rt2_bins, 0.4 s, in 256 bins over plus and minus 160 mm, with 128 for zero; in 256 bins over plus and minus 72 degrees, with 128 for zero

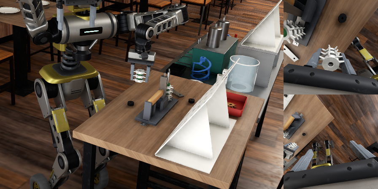R 445 -260 365, 0 0 -100, 0 -100 0, 110. L 394 82 84, 0 -1 -100, -70 -71 0, 53. Base. Camera 1616 -908 741, -70 58 -42, 60 79 10

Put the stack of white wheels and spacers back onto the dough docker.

0 128 128 128 128 128 128 0 156 144 206 128 127 134 185 128 128 128
